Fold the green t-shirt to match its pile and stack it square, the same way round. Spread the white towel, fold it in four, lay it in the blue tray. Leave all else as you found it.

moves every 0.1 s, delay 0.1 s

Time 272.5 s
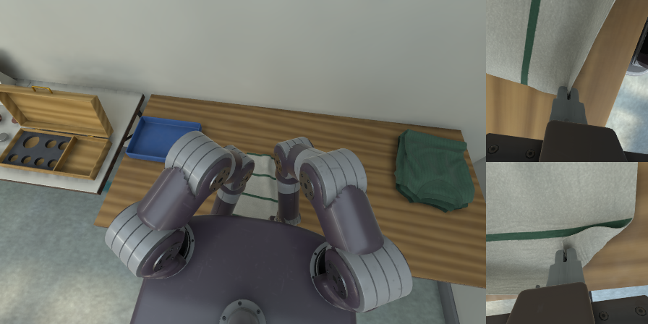C562 R537753303495600501599505484002e534629320 L486754304508599511485513402002e496631314 E508562

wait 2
R500499499
R500499499500501500500
R501498498500508499500
R502497498500515499500
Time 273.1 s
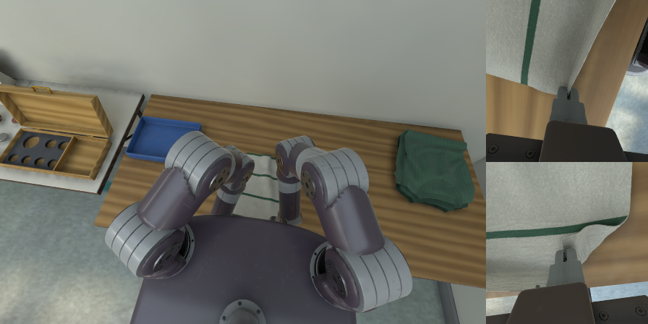C562 R537752302495600501598505482002e534628320 L486754304508599511485513402002e496631314 E508562

R504496496500518500500
R505496494500518500500
R506495493500518499500
R507495493500518499500
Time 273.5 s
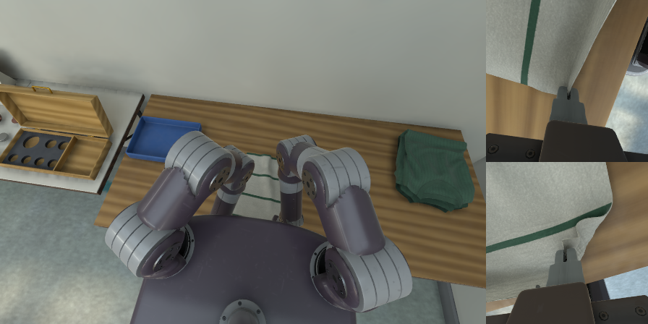C562 R539751301496600502590504457002e535628321 L486754304508599511485513402002e496631314 E508562

R507496493500518500500
R507497493500518500500
R506498494500518500500
R506499494500519500500e505504503
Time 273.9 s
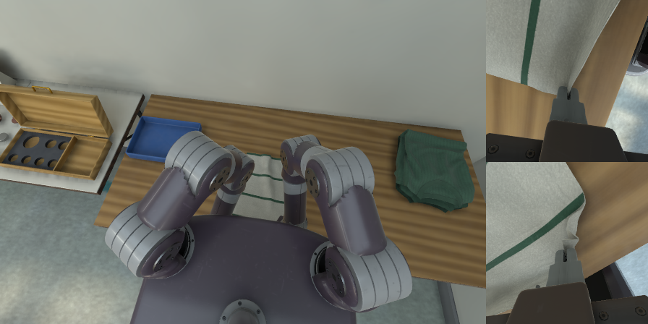C562 R542749298497600502577504437002e538627321 L486754304508599511485513402002e496631314 E508562

R506500494501518500500
R506501494502518500500
R507501494501518500500
R507501495501518500500
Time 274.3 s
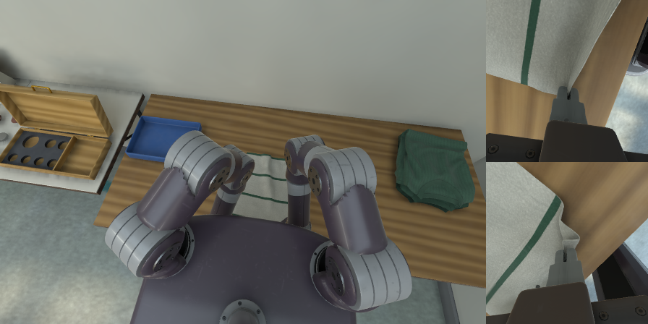C562 R545749296497600504557505418002e540629321 L486753304508599511485513402002e496631314 E508562

R506501495501518500500
R505502496502518500500
R504502497502517501500
R503502497502515501500
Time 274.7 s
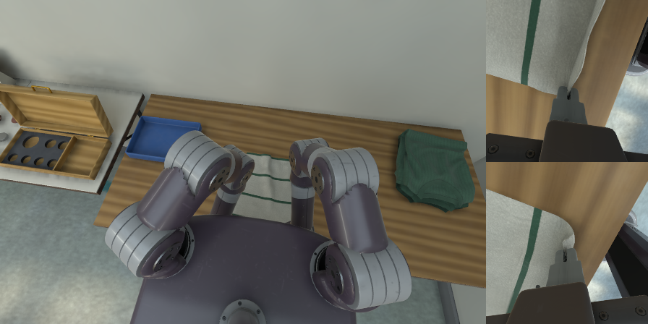C562 R547750294499600507532507405002e543631321 L486753304508599511485513402002e495631314 E508562

R503503497502515501500
R504504497501515501500
R504504497501514500500
R503504497502515500500
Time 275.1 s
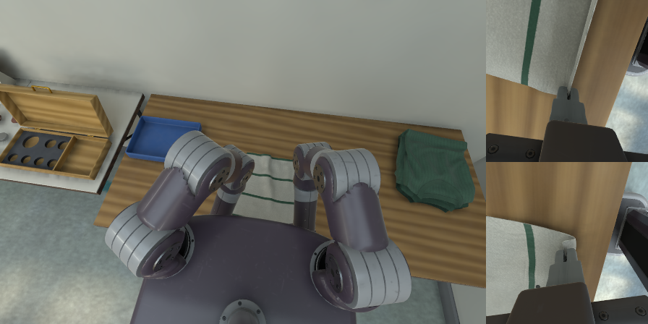C562 R549751294498600509509509401002e546633320 L486753304508599511485513402002e496631314 E508562

R502503498502515500500
R501501498502514501500
R501500498501508500500
hold
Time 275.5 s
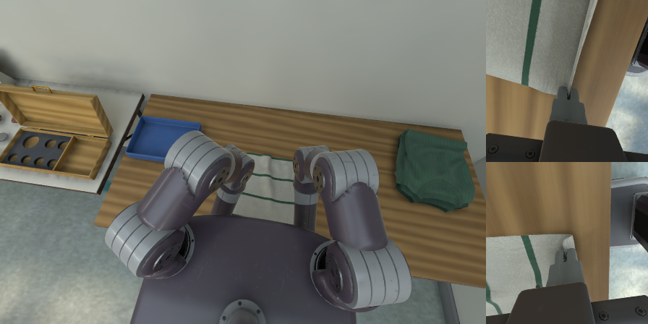C562 R550753293500599512485512402002e546636318 L487753304508599511485513402002e496631314 E508562

hold
R500499498499500500513 L498499497498500501513
R500499497498500501528 L498499496497500502528
R500499496497500500500 L498499494497500502500
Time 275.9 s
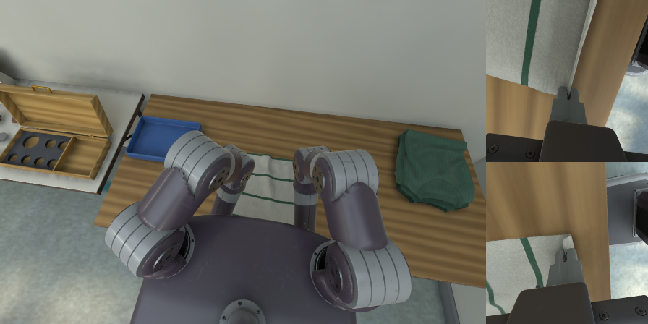C562 R550753293500599512484512402006e546635319 L487753304508599510485512402006e495631314 E508562

R499500495497500500500 L499499493497500502500
R498499492497499500500 L498498491497500502500
R498498489497499500500 L498498489497500502503
R498497487497500500500 L498498486497500503500
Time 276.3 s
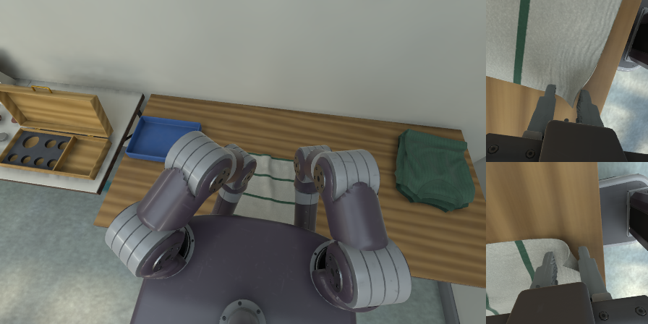C562 R550753291499600507484507401030e546635319 L486753301505600506484506401030e497630314 E508562

R498497486496500500504 L498498486497500503500
R498497488496500499500 L498497488497500502500
R499496491496500499500 L498495491498500502500
R499493494 L498493494
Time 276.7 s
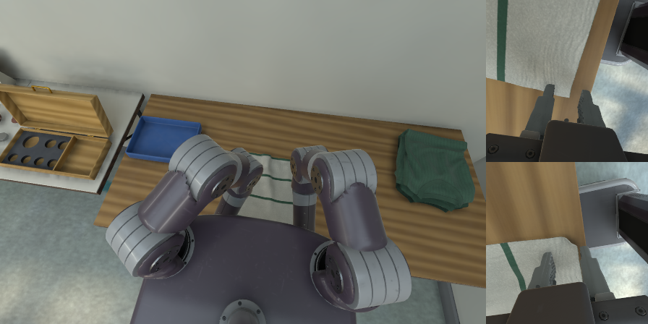C562 R549752286500600502485502401034e543635319 L485752296501600501484501401033e500629311 E508562

R500489497 L499490497499500500503
R501485498 L499485499
R502482498 L499481499
R502480498 L499481499
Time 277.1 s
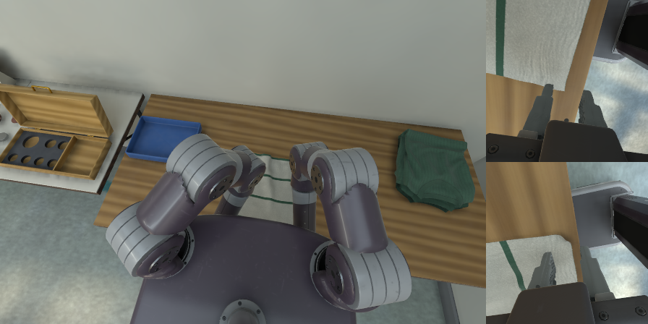C562 R549748284500600500485500401034e543631319 L484747294500600500484500401036e501625311 E508562

R502480499500500500503 L499481499
R502482504 L499482503
R503482509 L500482509500500501503
R504482515 L501481516
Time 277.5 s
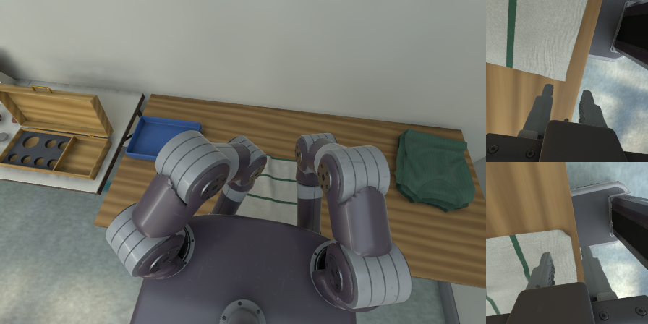C562 R550738285500600500484500401037e547621322 L484738296500600500484500401036e501615313 E508562

R505482520 L502481521
R505483522 L503483523
R505485522500500500503 L503486522
R504489517 L502489517
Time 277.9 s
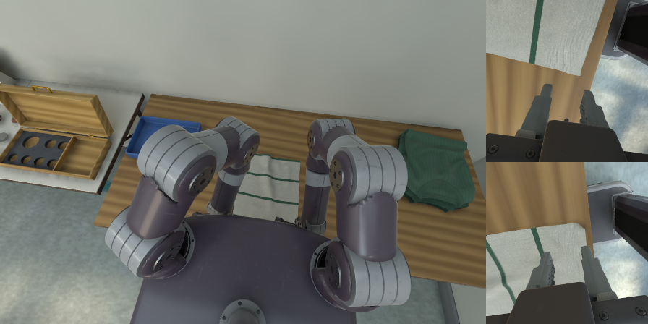C562 R553731294500600500485500401038e553610324 L485731304500600500484499401039e496605319 E508562

R502493512 L501492511
R501496504 L501496505
R500498501
hold
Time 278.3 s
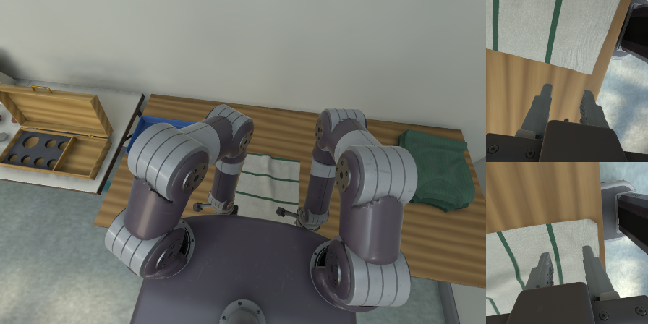C562 R554728298500600500485500401040e554607325 L486728309500600500484500401039e494603320 E508562

hold
hold
hold
R499500499 L499499499
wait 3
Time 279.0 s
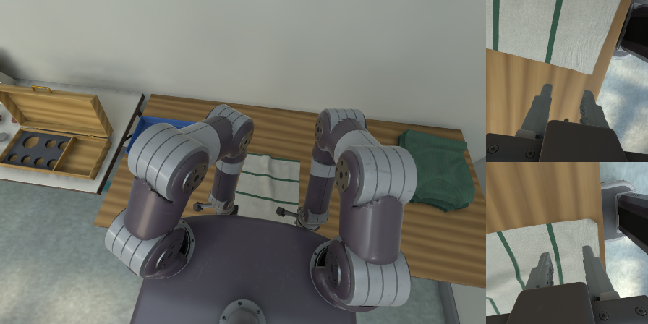C562 R554728298500600500484500401040e554607325 L486728309500600500484500401039e494603321 E508562

R500499503 L501499502
R501498507 L502498506
R502496512 L504497512
R502495517500500500497 L505495517
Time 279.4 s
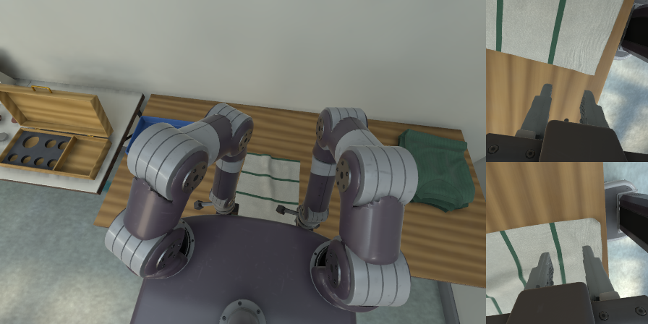C562 R554728301500600500484500401040e554606325 L486728311500600500484500401039e494602321 E508562

R503494524 L507494523
R503493528 L508493527
R504492533 L510491532
R505491536 L511491534500500500497
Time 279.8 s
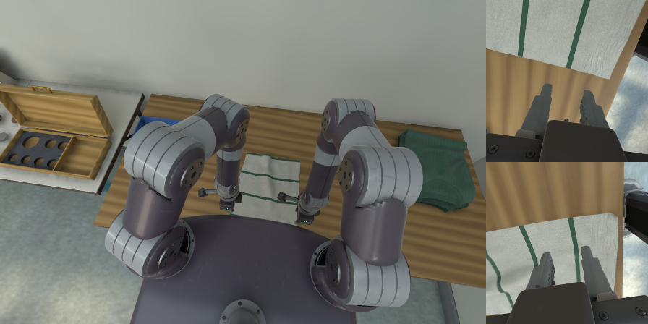C562 R555725312500600500484500401037e556601326 L490725322500600500484500401039e492599324 E508562

R506491539 L512490538
R506491540 L512490540
R506490543 L512489541
R506489545501500499497 L513489542
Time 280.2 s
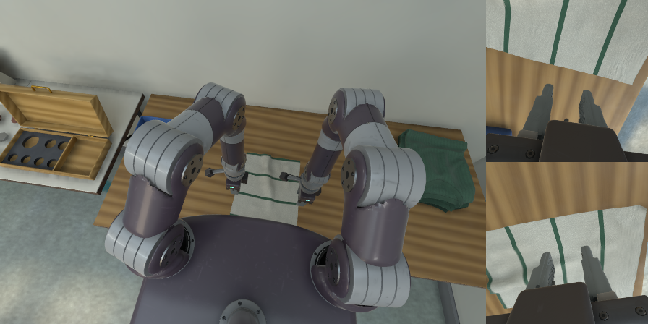C562 R558721329500600500484499401037e558595327 L495721339500600499484499401036e490595328 E508562

R506488545501500500497 L513488544
R506489544500500500500 L513489543
R505490543 L513489542501500499500
R506490542 L512489540501500499497
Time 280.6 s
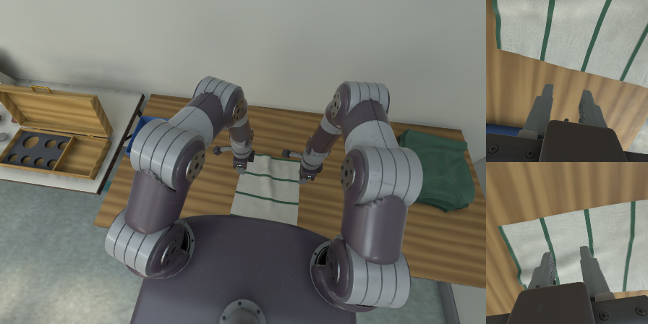C562 R561716349500600499485499401034e559593329 L500716358499600499484499401036e489595332 E508562

R506489540 L512489539
R505490537 L511490537
R504492533 L510492532
R504493530 L509492529
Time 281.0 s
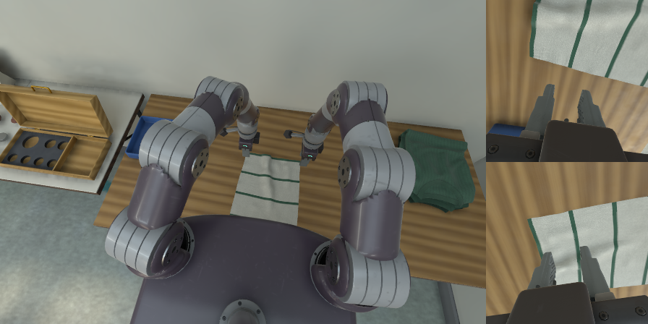C562 R563712368500600499485499401034e560596332 L506712377500600500484500401033e489600337 E508562

R503493524 L507493523
R503494520501500500497 L506494518
R502496514 L504496512
R501497508 L502497508
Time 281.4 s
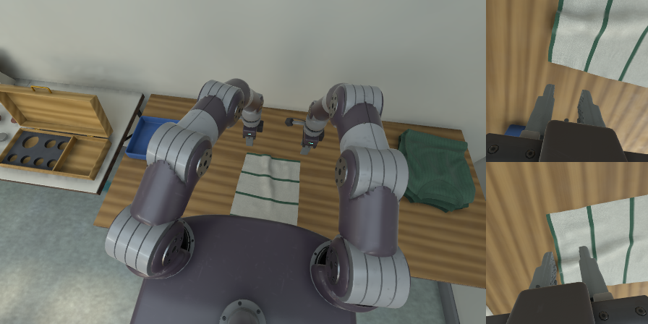C562 R565710377500600500485500401031e560599333 L508710385500600500484500401033e489603339 E508562

hold
hold
hold
hold
hold
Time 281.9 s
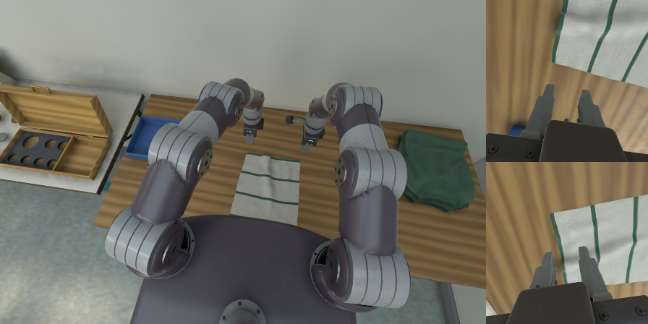C562 R565710378500600500485500401031e560599333 L509709387500600500484500401033e489605339 E508562

R499500499 L500501499
R499505499e500509500 L500505499e500511500
R500512499e500516500 L499512499e499517499
R500518499e500521500 L499518499e499522500
R500522499e500526500 L499522499e500526500
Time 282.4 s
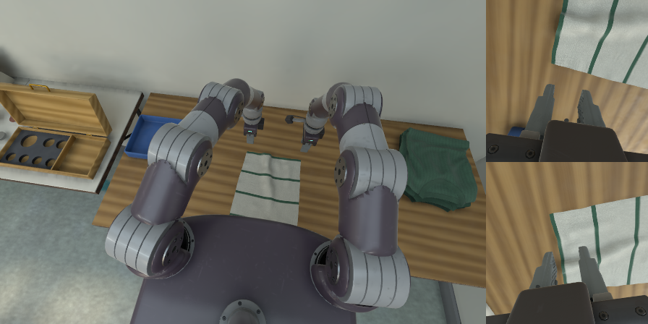C562 R565709378500600500485500401031e560599333 L509709387500600500484500401033e489605339 E508562

R499527499e500530500 L499527499e500530501
R499529499e500531501 L500529499e500531501
R499526499e500528501 L500526499e500529501
R500523499e500526501 L500523499e500526500
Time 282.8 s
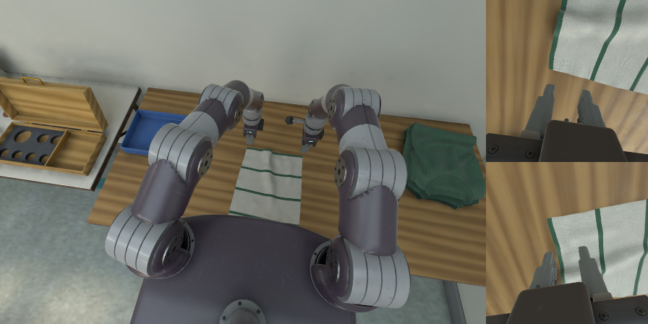C562 R565711378500600500485500401031e560601333 L509711387500600500484500401033e489607339 E508562

R500519499e500523500 L499520498e500523500
R500520499e500524500 L499520498e500523501
R499520499e500523501 L499519499e500523501
R499518498e500521501 L500518499e500522501
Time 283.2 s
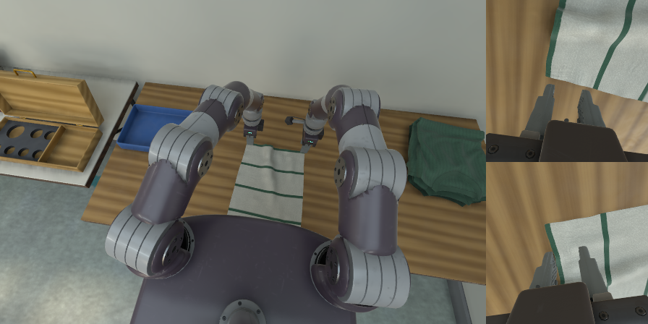C562 R565711379500600500485500401031e560601333 L509711387500600500484500401033e489607339 E508562

R500517499e500520500 L500517499e500521501
R500517499e500521500 L499518499e500521501
R499515499e500519500 L499515499e500519500
R499510499e499514500 L499510499e499514499
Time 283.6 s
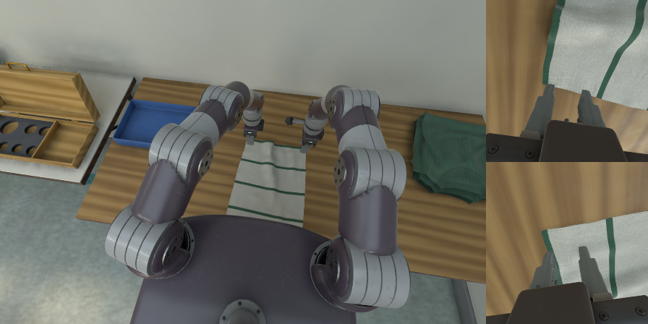C562 R565711378500600500485500401031e560601333 L509711387500600500484500401033e489607339 E508562

Le500508499
hold
hold
hold
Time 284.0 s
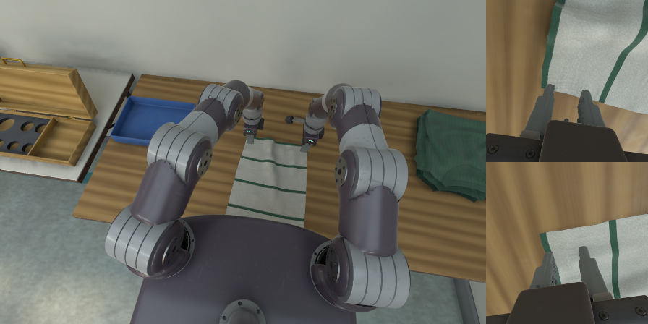C562 R565710378500600500485500401031e560600333 L509710387500600500484500401033e489606339 E508562

hold
R500502500 L500502500
R501505501 L500506501
R502510503 L499510503
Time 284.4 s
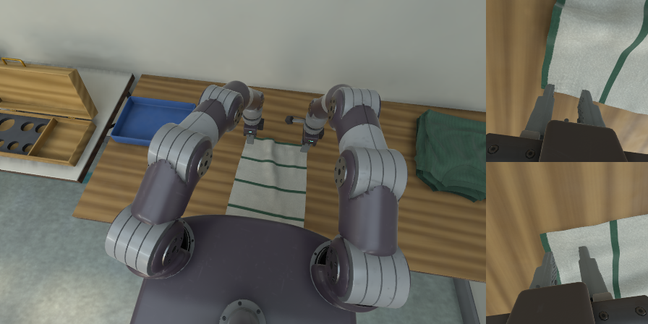C562 R565711379500600500485500401031e560602333 L509711388500600500484500401033e489608339 E508562

R502513504 L499513505
R502514504500500499500 L500516506
R502514504 L500516505
R501513503 L499513503
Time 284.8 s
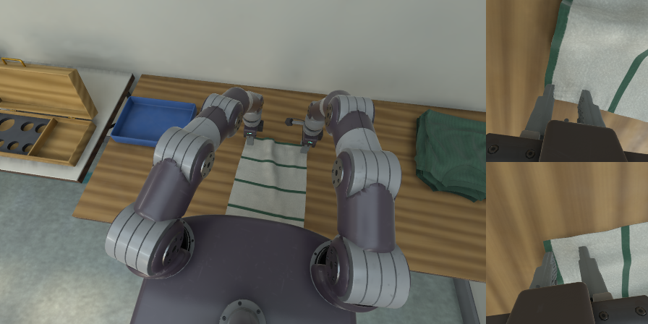C562 R566717381500600500485500401031e561607334 L509717390500600500484500401033e489615340 E508562

R501510502 L499510502
R500506501 L499507501
R500504499 L499505499
R499503499 L500503499
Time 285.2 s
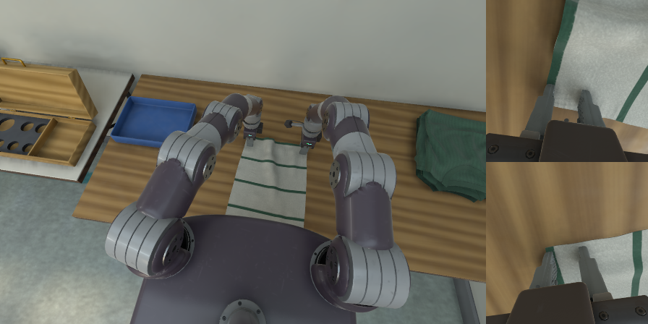C562 R567721382500600500485500401031e561613334 L509722391500600500484500401033e489621340 E508562

R499503499 L500502499500500500497
L498502499
L496502500
R500503498 L494502500
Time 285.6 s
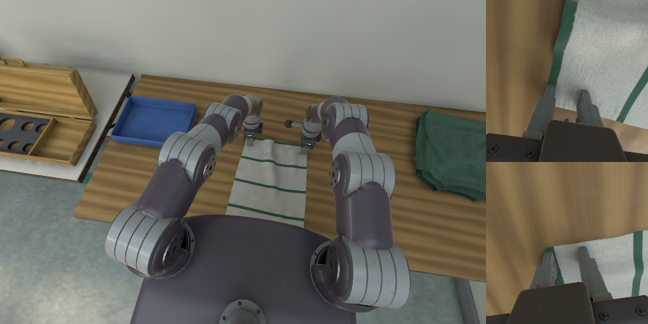C562 R567721383500600500485500401031e561614335 L508722392500600500485500401030e488622341 E508562

L492502500
L490502500
L491502500500500500503
L492502500
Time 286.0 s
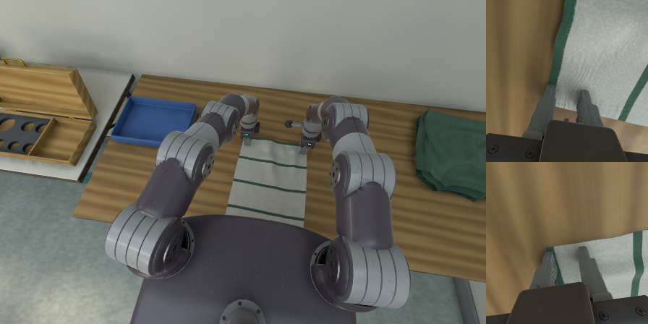C562 R567721383500600500485500401031e561614335 L506722393500600500484500401032e487622341 E508562

L494502499500500500497
hold
hold
hold
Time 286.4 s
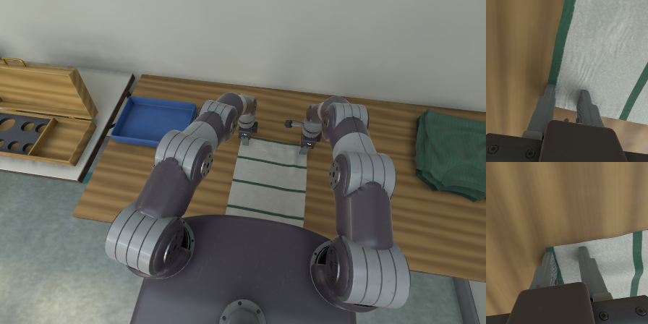C562 R567721383500600500485500401031e561614335 L504722393500600500485500401030e486621342 E508562

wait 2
R500503498500500500495 L499502499500500500496
hold
R500503498
hold
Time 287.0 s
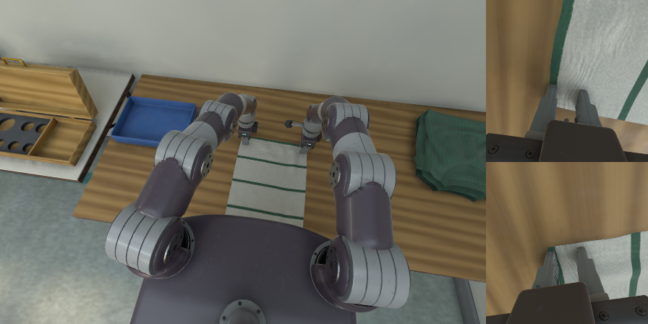C562 R567721383500600500485500401027e561614335 L504722393500600500485500401027e486621342 E508562

R500503498499500500494 L499502498500500500494
hold
R500503498
hold
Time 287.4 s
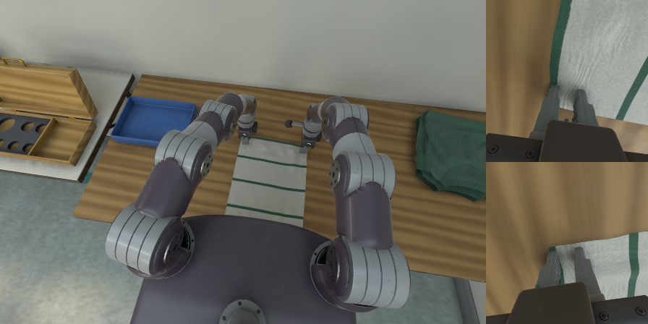C562 R567721383500600500485500401021e561614335 L504722393500600500485500401021e486621342 E508562

R500503498500500500494 L500502498500500500494
hold
L500502499
hold
R500503498500500500494 L500502499500501500494
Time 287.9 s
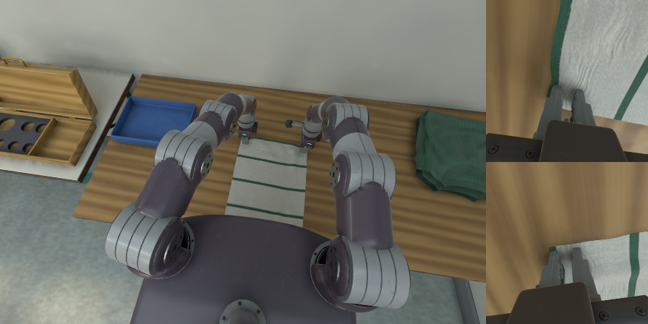C562 R567721383500600500485500401016e561614335 L504722393500600500485500401016e486621342 E508562

hold
L499502498500500500500
hold
R500503497499500500496 L500502498500500500496
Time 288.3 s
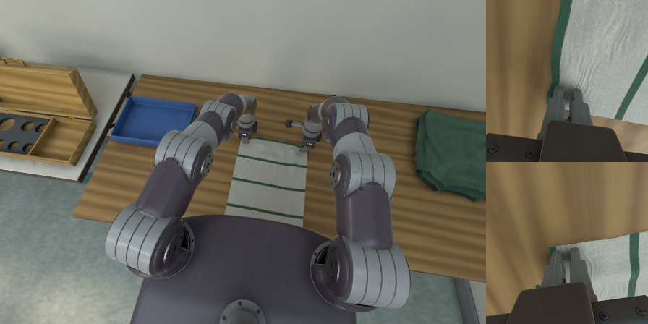C562 R567721383500600500485500401012e561614335 L504722393500600500485500401011e486621342 E508562

hold
hold
hold
L500502498500500500495
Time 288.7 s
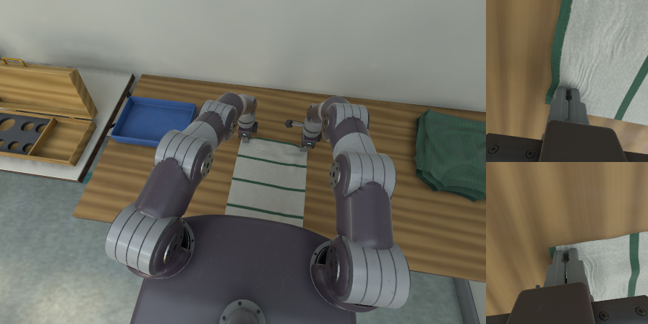C562 R567721383500600500485500401007e561614335 L504722393500600500485500401005e486621342 E508562

hold
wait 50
R499501497 L500500498
R499497497 L499496498
R500491496500500500495 L499490497
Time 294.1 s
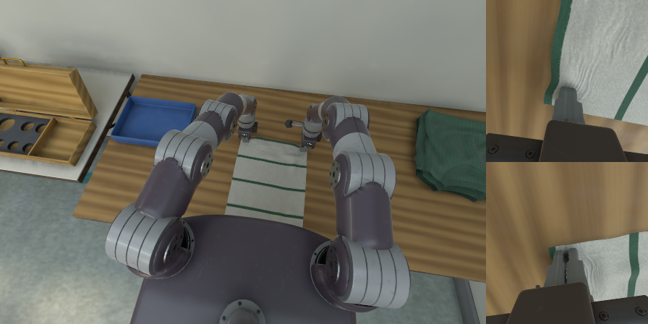C562 R567721382500600500485500401006e561613334 L503721392500600500485500401000e486620341 E508562

R500484495 L499483495
R499480494 L499480493
R499482494 L499482494
R499490496 L499490497
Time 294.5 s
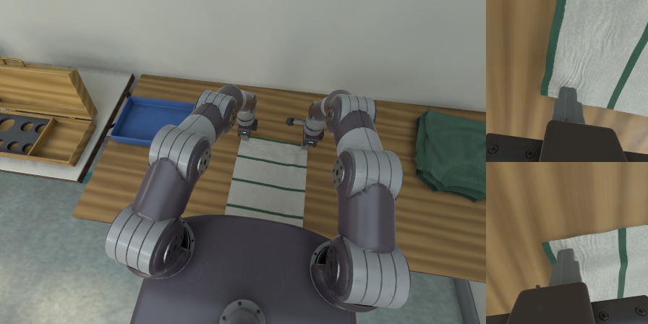C562 R567714380500600500485500401000e561607334 L503715390500600500485500401000e486613341 E508562

L500497499
hold
hold
hold
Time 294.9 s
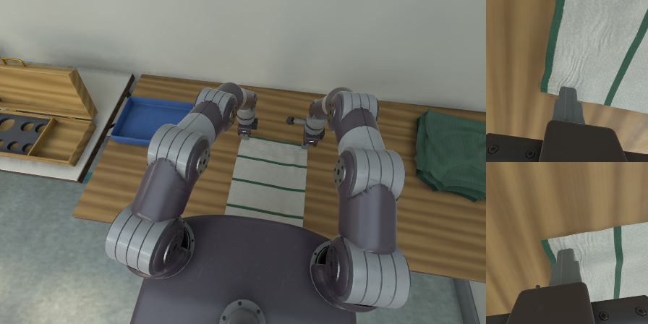C562 R567713380500600500485500401000e561604333 L503714390500600500485500401000e486611340 E508562

R499500498500500500519 L499500498500500500519
R499503498500500500537 L498503498500500500537
R500506498 L498506498
R500508497500500500526 L498508498500500500519
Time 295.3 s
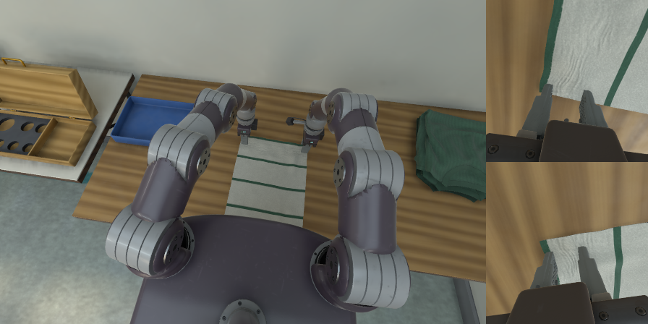C562 R567714380500600500485500401037e561605333 L503715390500600500485500401037e486611341 E508562

R499508497 L498508499
R499507498 L498508498
R499507498 L499507499501500500500
R500506499 L499506499
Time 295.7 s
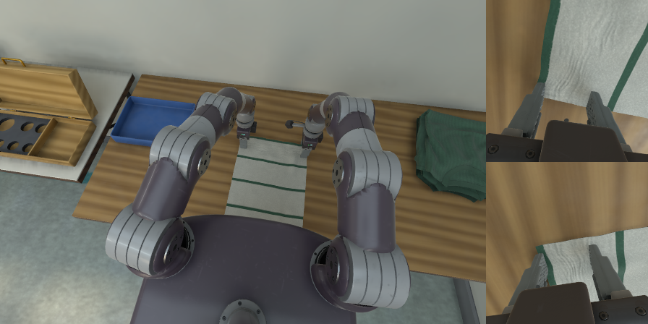C562 R566718379500600500485500401056e561609334 L502719390500600500485500401056e486615341 E508562

R500506499 L499506499
R500505499 L500505499
R499503499 L500504499
R499502499 L500503499
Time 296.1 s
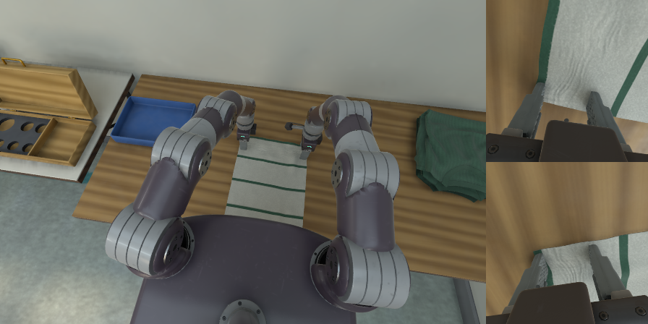C562 R567721379500600500485500401056e561611334 L502722390500600500485500401056e486617341 E508562

hold
hold
R500501499500500500500
R500501499500500500494 L499501499500500500493
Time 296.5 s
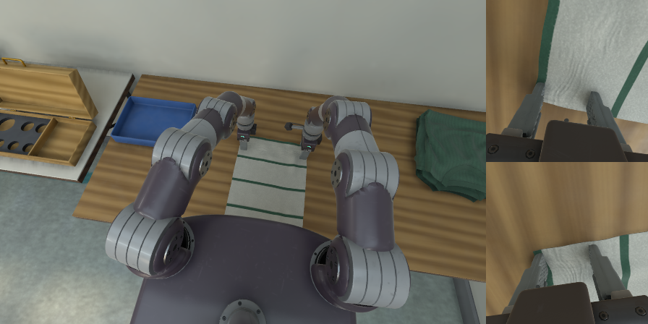C562 R567721380500600500485500401056e561611334 L503722390500600500485500401056e486618341 E508562

hold
hold
hold
R500502498500500500494 L500502498500500500495
